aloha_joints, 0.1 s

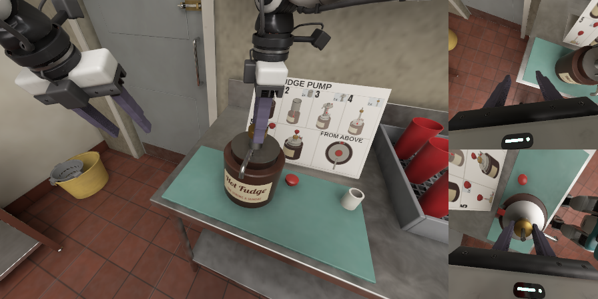R joints 130 4 -128 69 -40 80 135, 512 -41 233, 0 0 -100, -100 -1 0, 46. L joints 113 62 -85 117 -84 92 -114, 458 251 260, 38 -8 -92, 14 -98 14, 66. Torso joints 372. Base. Camera 153 8 488, 74 7 -67, 9 -100 0
[1.977, 1.081, -1.480, 2.048, -1.473, 1.597, -1.989, 0.52, 2.273, 0.070, -2.233, 1.197, -0.691, 1.398, 2.359, 0.36, 0.372, 0.000, 0.000, 0.000]

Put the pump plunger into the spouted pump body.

[1.976, 1.080, -1.480, 2.047, -1.473, 1.597, -1.989, 0.52, 2.272, 0.070, -2.233, 1.198, -0.692, 1.396, 2.357, 0.44, 0.371, 0.000, 0.000, 0.000]
